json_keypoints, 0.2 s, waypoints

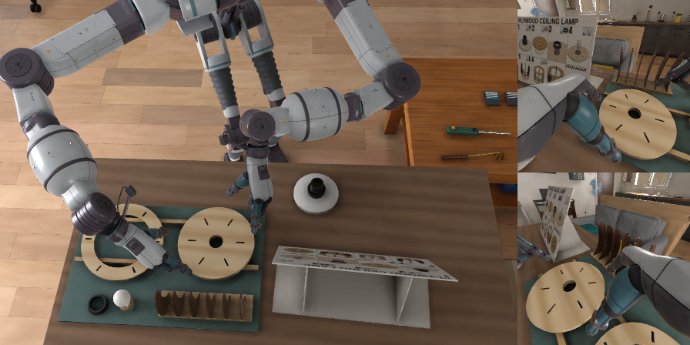R 684 -494 91, -7 49 -87, 99 15 0, 83, tips 21 -14 152, 22 125 154, 8 54 93. L 647 -276 91, 7 -49 -87, -99 -15 0, 83, tips 21 14 152, 22 -125 154, 8 -54 93. Base. Camera 1276 -447 1394, -48 17 -86, 40 91 -4
{"right": {"points": [692.5, -552.2, 195.0, 632.7, -501.1, 90.8, 734.6, -486.0, 90.7], "thumb": [21.4, -13.8, 151.8], "index": [22.0, 125.4, 154.1], "middle": [8.0, 53.9, 93.0]}, "left": {"points": [638.4, -216.4, 194.5, 596.2, -283.2, 90.5, 698.2, -268.1, 90.5], "thumb": [21.4, 13.8, 151.8], "index": [22.0, -125.4, 154.1], "middle": [8.1, -53.9, 93.0]}, "base": [0.0, 0.0, 0.000]}

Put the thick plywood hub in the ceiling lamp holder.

{"right": {"points": [698.5, -548.2, 175.0, 638.7, -497.1, 70.8, 740.8, -481.9, 70.7], "thumb": [21.2, -13.5, 151.9], "index": [21.8, 129.6, 152.5], "middle": [8.0, 53.9, 92.9]}, "left": {"points": [646.6, -210.9, 175.2, 604.2, -278.8, 71.9, 706.4, -262.8, 71.2], "thumb": [21.3, 13.5, 151.9], "index": [21.8, -129.5, 152.5], "middle": [8.1, -53.9, 92.9]}, "base": [0.1, 0.1, 0.000]}
